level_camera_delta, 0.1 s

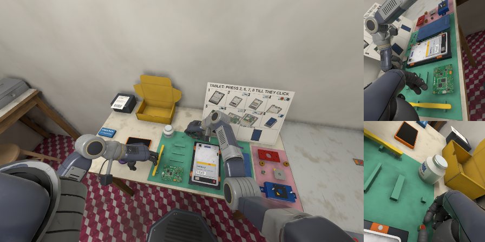R 65 691 435, 0 100 0, -90 0 43, 4, tips 17 33 106, 18 61 108, 6 43 74, -10 40 66, -21 39 60. L -157 576 224, 1 100 0, -94 0 -33, 71, tips 15 -4 124, 24 -89 126, 6 -90 125, -10 -40 66, -22 -39 59. Base. Camera 697, 0 78 63, 100 0 0

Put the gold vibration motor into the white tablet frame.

R500500500500500500497t500501500i500496500m500500499r500500500l500500500 L500500500500500500499t500500500i500500500m500500500r500500500l500500500 B500500500
